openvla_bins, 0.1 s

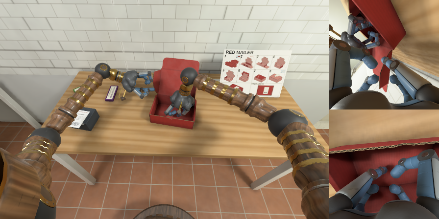R 84 29 911, -11 65 75, -49 -69 53, 15, tips 0 0 178, 34 0 132, 0 34 132, -34 0 132. L -75 -125 896, 88 28 37, -46 60 66, 16, tips 0 1 180, 34 0 132, 0 -34 132, -35 0 132. Base. Camera 729, 0 -65 -76

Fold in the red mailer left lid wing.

128 128 128 128 128 128 28 128 129 128 128 128 128 128 128 128 128 128 128 128 128 128 128 127 128 21 128 128 128 128 128 128 128 128 128 128 128 128 128 128 128
